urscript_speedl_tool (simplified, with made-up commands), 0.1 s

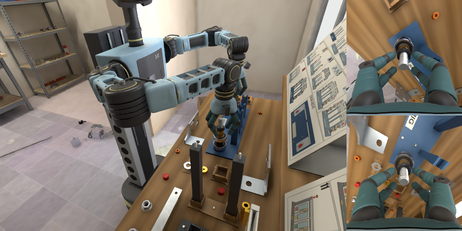R 138 421 527, 0 100 0, 100 0 1, 33, tips 18 -25 131, 19 25 131, -19 24 131, -19 -24 131. L 256 421 803, 0 100 0, 52 0 -85, 33, tips 19 24 131, 19 -25 131, -19 -24 131, -19 24 131. Base. Camera 543, -5 55 83, 100 10 0

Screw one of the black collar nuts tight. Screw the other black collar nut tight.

right: speedl(in_tool([0.000, 0.000, 0.000, 0.00, 0.00, 0.00]), a=5)
right: rq_move(180)
right: set_thumb([0.000, 0.000, 0.000])
right: set_index([0.000, 0.000, 0.000])
right: set_middle([0.000, 0.000, 0.000])
right: set_ring([0.000, 0.000, 0.000])
left: speedl(in_tool([0.000, 0.000, 0.000, 0.00, 0.00, 0.00]), a=5)
left: rq_move(180)
left: set_thumb([0.000, 0.000, 0.000])
left: set_index([0.000, 0.000, 0.000])
left: set_middle([0.000, 0.000, 0.000])
left: set_ring([0.000, 0.000, 0.000])
set_base([0.000, 0.000, 0.00])
